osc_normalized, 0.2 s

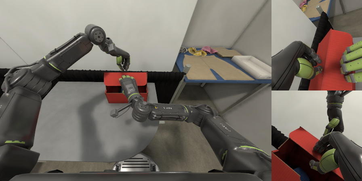R 471 73 991, 68 28 -67, 63 24 74, 29, tips 15 25 124, 21 69 125, 4 69 125, -13 70 122, -28 71 109. L 561 69 1045, -1 0 -100, -59 81 0, 5, tips 15 -37 124, 21 -57 126, 4 -57 125, -12 -58 122, -28 -60 109. Base. Head 0 48. Camera 101 0 1361, 67 0 -74, 0 -100 0

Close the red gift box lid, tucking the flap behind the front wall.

[0.027, 0.002, -0.064, 0.023, -0.057, -0.035, 0.40, 0.000, 0.000, 0.000, 0.000, 0.000, 0.000, 0.000, 0.000, 0.000, 0.007, -0.004, -0.001, 0.000, 0.000, 0.000, 0.012, -0.004, -0.051, 0.000, 0.000, 0.000, 0.89, 0.000, 0.000, 0.000, 0.000, 0.000, 0.000, 0.000, 0.000, 0.000, 0.000, 0.000, 0.000, 0.000, 0.000, 0.000, 0.000, 0.000, 0.000, 0.000, 0.000]
